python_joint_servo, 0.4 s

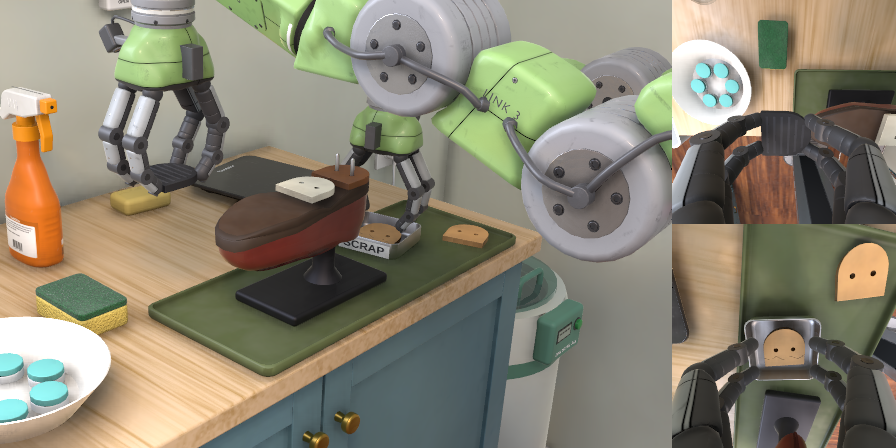R joints -2 36 35 31 46 -128 -143, 660 -178 53, 0 0 -100, -99 -17 0, 55, tips 19 -36 146, 18 36 146, -18 39 146, -18 -38 146. L joints 1 46 55 11 123 144 -150, 662 207 206, 0 0 -100, -4 -100 0, 43, tips 19 29 146, 18 -30 146, -18 -30 146, -18 29 146. Torso joints 728. Base. Camera -26 820 530, 56 -73 -38, -78 -62 5
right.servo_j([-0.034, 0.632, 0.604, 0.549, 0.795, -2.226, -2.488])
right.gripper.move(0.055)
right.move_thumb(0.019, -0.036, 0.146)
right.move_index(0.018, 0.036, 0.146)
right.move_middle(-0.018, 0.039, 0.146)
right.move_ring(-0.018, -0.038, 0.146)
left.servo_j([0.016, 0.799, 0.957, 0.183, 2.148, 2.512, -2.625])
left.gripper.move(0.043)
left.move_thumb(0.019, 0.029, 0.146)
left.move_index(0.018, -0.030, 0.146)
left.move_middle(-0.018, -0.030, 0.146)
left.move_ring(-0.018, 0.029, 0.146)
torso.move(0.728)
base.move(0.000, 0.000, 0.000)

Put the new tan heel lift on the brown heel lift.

right.servo_j([0.070, 0.388, 0.777, 0.730, 0.926, -2.420, -2.507])
right.gripper.move(0.064)
right.move_thumb(0.019, -0.039, 0.146)
right.move_index(0.018, 0.040, 0.146)
right.move_middle(-0.018, 0.041, 0.146)
right.move_ring(-0.018, -0.040, 0.146)
left.servo_j([0.016, 0.792, 0.957, 0.189, 2.150, 2.509, -2.622])
left.gripper.move(0.028)
left.move_thumb(0.017, -0.006, 0.130)
left.move_index(0.024, 0.022, 0.115)
left.move_middle(-0.012, 0.022, 0.115)
left.move_ring(-0.012, -0.022, 0.117)
torso.move(0.731)
